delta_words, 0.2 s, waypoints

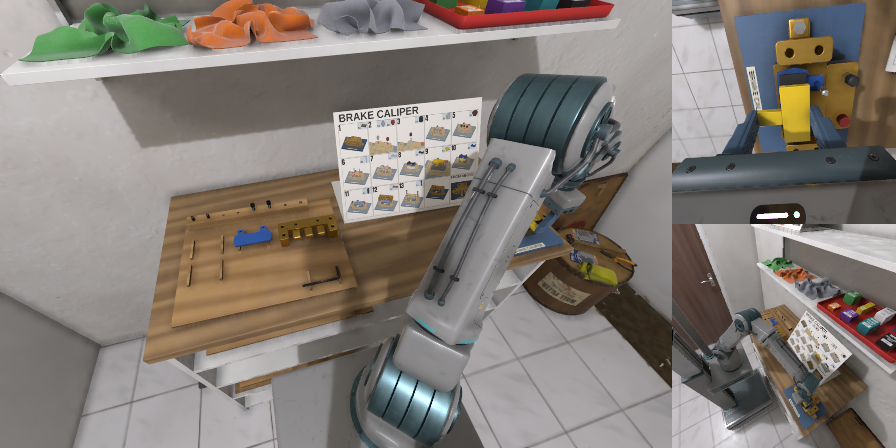R 500 528 484, 0 100 0, -26 0 97, 59. Base. Head -15 49. Camera 610, 0 75 66, 100 0 0

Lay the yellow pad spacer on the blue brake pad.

R left 1 down 3 tipaway 0 close 10 B500500500 E501500
